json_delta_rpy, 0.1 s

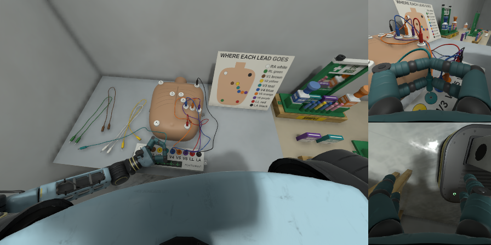R -52 -290 510, -5 0 -100, -5 100 0, 112, tips 19 -66 131, 19 66 131, -19 66 131, -19 -66 131. L 304 34 891, 42 -91 -5, -91 -41 -2, 0, tips 19 5 108, 19 -6 108, -19 -11 107, -19 10 107. Base. Head -9 62. Camera 113 -10 1439, 46 -8 -88, -16 -99 0

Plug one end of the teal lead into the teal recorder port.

{"left": {"position": {"x": -0.2, "y": -0.7, "z": -3.1}}}
